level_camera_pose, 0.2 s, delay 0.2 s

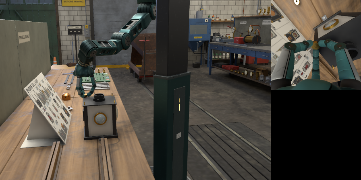R -256 332 1313, 0 100 1, 59 1 -81, 19, tips 0 -18 151, 15 9 151, -16 9 152. Base. Camera 517, 0 23 97, 100 1 0
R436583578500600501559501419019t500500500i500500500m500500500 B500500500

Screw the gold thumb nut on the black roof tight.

R436583578500600501565500424020t500499500i501500500m499500500
